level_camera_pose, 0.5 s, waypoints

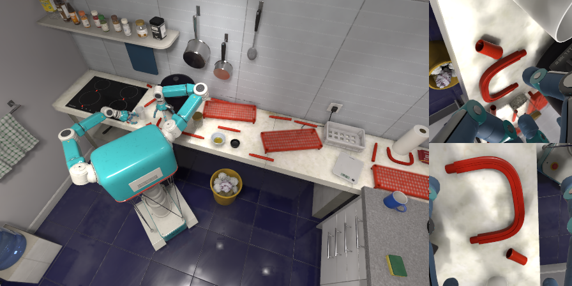R -366 1236 1129, 0 100 -1, -95 0 -33, 126, tips 0 -73 123, 72 0 123, 0 72 123, -72 0 123. L -596 1282 1125, 62 71 34, -39 -9 92, 56, tips 0 35 123, -17 0 79, 0 -35 123, -33 0 123. Base. Camera 1408, 1 82 58, 100 -1 0
R409809532500600499405500467126t500500500i500500500m500500500r500500500 L351821531562571534461491592056t500500500i500500500m500500500r500500500 B500500500

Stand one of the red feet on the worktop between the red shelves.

L363839536567564537451500587057m500499501r500500501
